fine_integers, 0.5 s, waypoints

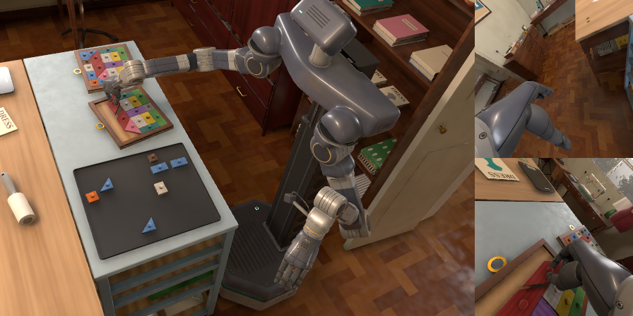R 536 -517 61, 0 0 -100, 44 -90 0, 2, tips 15 35 124, 16 60 126, 7 43 68, -10 41 60, -21 40 55. L 310 419 170, 0 0 -100, -87 -50 0, 96, tips 15 12 123, 21 -106 124, 4 -106 125, -13 -107 122, -28 -104 102. Base. Camera 848 786 1296, -39 -52 -75, -88 46 14
53607,-51696,6118,30590,7095,-6,173,1479,3502,12425,1589,6013,12575,684,4337,6819,-978,4118,6029,-2130,3986,5458,30955,41949,17007,-27216,15688,66,9600,1511,1202,12308,2106,-10566,12423,401,-10620,12530,-1250,-10690,12154,-2810,-10438,10221,0,0,0

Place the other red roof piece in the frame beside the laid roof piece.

53588,-51525,4560,30656,6827,-19,48,1514,3978,12334,1654,5529,12448,678,4331,6800,-987,4138,6017,-2096,3931,5496,30952,41972,17000,-27221,15691,65,9600,1511,1202,12308,2106,-10566,12423,401,-10620,12530,-1250,-10691,12154,-2810,-10438,10221,-15,-25,-1
